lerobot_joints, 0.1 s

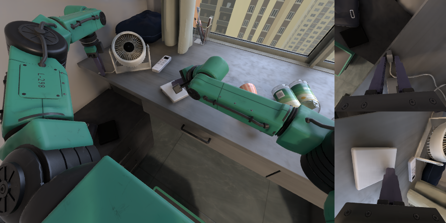R joints 90 -4 -98 76 77 -37 110, 515 264 29, 28 67 -69, 26 63 73, 0. L joints -56 120 29 45 123 -80 -73, 419 614 14, 3 2 -100, 72 69 3, 21. Torso joints 590. Camera 114 42 416, 52 34 -78, 54 -84 0
{"right_j1.pos": 89.9, "right_j2.pos": -3.7, "right_j3.pos": -97.7, "right_j4.pos": 76.0, "right_j5.pos": 77.0, "right_j6.pos": -37.4, "right_j7.pos": 110.2, "right_grip.pos": 0, "left_j1.pos": -55.5, "left_j2.pos": 119.8, "left_j3.pos": 28.7, "left_j4.pos": 44.8, "left_j5.pos": 123.1, "left_j6.pos": -79.9, "left_j7.pos": -73.3, "left_grip.pos": 26, "t1.pos": 590.1}

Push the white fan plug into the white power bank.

{"right_j1.pos": 89.2, "right_j2.pos": -5.1, "right_j3.pos": -98.2, "right_j4.pos": 73.9, "right_j5.pos": 78.4, "right_j6.pos": -38.2, "right_j7.pos": 108.6, "right_grip.pos": 0, "left_j1.pos": -62.9, "left_j2.pos": 122.8, "left_j3.pos": 32.9, "left_j4.pos": 36.5, "left_j5.pos": 125.6, "left_j6.pos": -82.3, "left_j7.pos": -76.7, "left_grip.pos": 26, "t1.pos": 589.3}
